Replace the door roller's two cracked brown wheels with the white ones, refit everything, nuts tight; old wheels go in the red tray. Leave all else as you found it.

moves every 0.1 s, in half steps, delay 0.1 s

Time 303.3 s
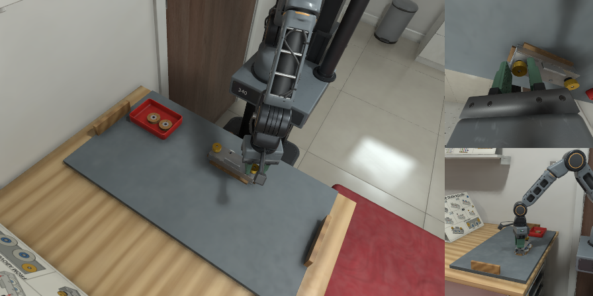C551 R543666366500600500400500494031e556557426

R500502500500380502500
R500502500500378502500
R500500500500374500500
R500500500502376500500
R500500500502376502500
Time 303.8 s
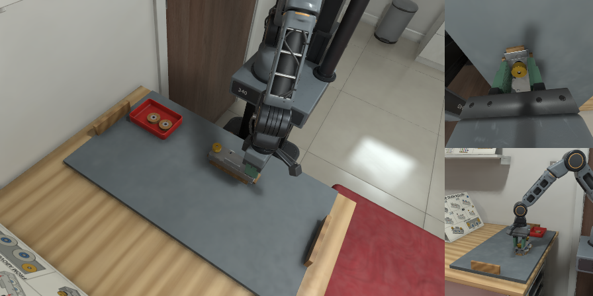C551 R543666366500600500457500410031e556557426

R500500500500376502500
R500500500500374500500
R498498500500376500500
R500500500500376500500
R500500500500376500500
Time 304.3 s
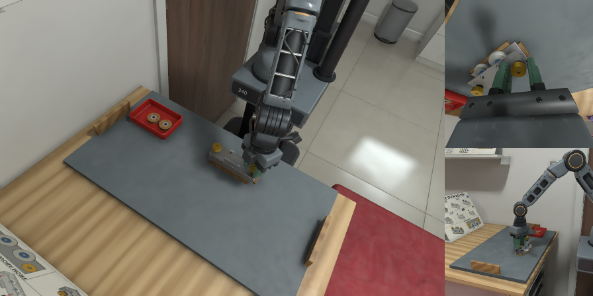C551 R543666366500600500563500422031e556557426

R500500500502376502500
R500500500500376502500
R500500500500376500500
R500500500500376500500
R500500500500376502500
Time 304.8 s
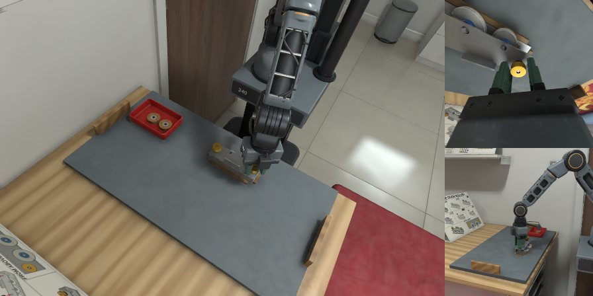C551 R543666366500600500597500523031e556557426

R500500500500376502500
R500498500500376502500
R500498500502374500500
R500500500502376500500
R500500500500376500500
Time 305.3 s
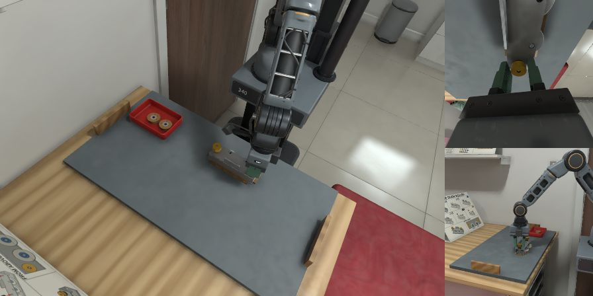C551 R543666366500600500522500598031e556557426

R500500500500374500500
R500500502500382500469
R500500500500426500500
R500500500500472500500
hold
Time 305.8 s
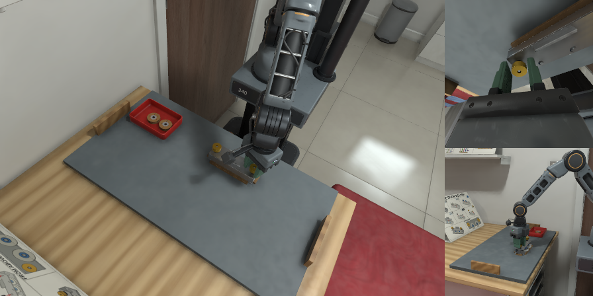C551 R543666366501600500438500578029e556557426

hold
hold
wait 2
R500500498498546500500
R500500498498592500500
R500500500498614500500
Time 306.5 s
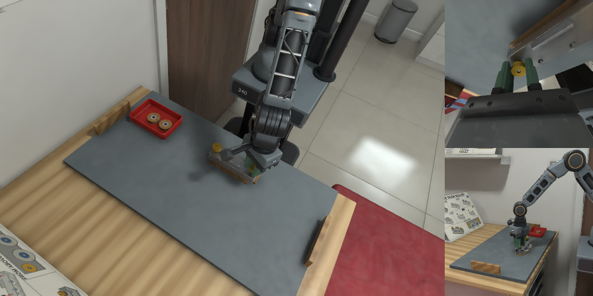C551 R543666366500600500455500589025e556557426

R500500500500614500500
R500500500500614498500
R500500500498614498500
R500500500498616500500
R500500500500614500500
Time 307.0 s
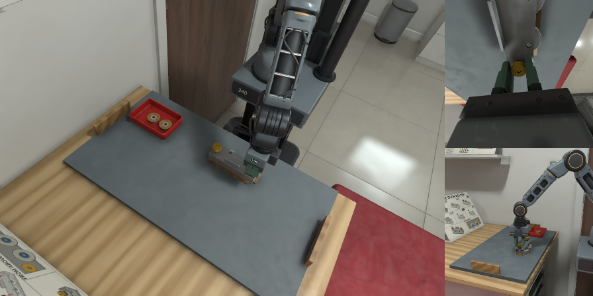C551 R543666366500600500554500584025e556557426

R500500500500614498500
R500500500500616500500
R500500500500614500500
R500500500500614500500
R500500500500614500500
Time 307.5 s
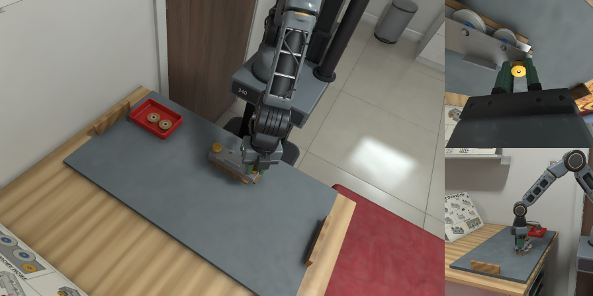C551 R543666366500600500600500497025e556557426

R502500500498614500500
R502500500498616500500
R502500500500614500500
R502500500500614500500
R502500500500614500500
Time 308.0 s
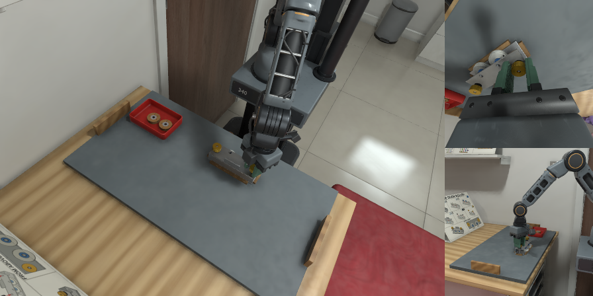C551 R542666366500600500549500413025e556557426

R502500500498614500500
R502500500498616500500
R502500500498614498500
R502500500500616498500
R500500500500616498500
